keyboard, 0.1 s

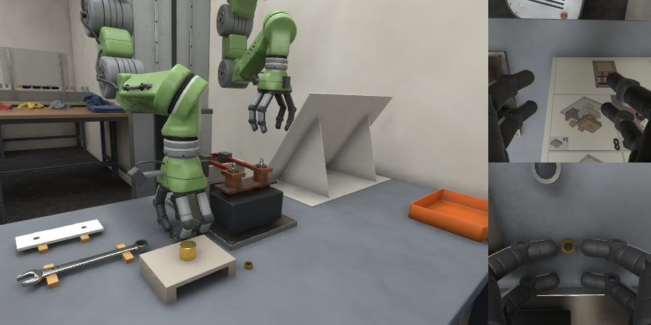R -102 269 501, 0 100 0, -64 0 77, 21, tips 19 -18 131, 18 18 131, -18 18 131, -18 -18 131. L 82 103 828, -1 100 0, 78 0 63, 72, tips 18 44 146, 18 -44 147, -18 -44 147, -18 44 147. Base. Camera 271, 1 25 97, 100 -5 0

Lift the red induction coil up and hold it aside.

R> r11 L> a6 r6 s15
